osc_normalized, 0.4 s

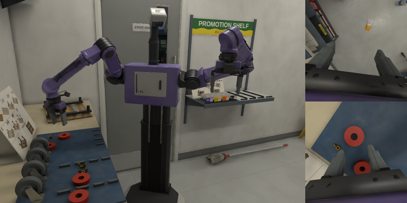R 402 -442 116, -18 1 -98, 7 100 0, 54. L 437 392 357, 0 0 -100, 0 100 0, 94. Base. Camera 1355 276 550, -94 -20 -27, -21 98 2

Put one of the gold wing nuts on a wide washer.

[0.514, 0.450, -0.011, 0.008, -0.094, 0.377, -0.15, 0.000, 0.000, 0.000, 0.000, 0.000, 0.000, -1.00, 0.000, 0.000, 0.000]
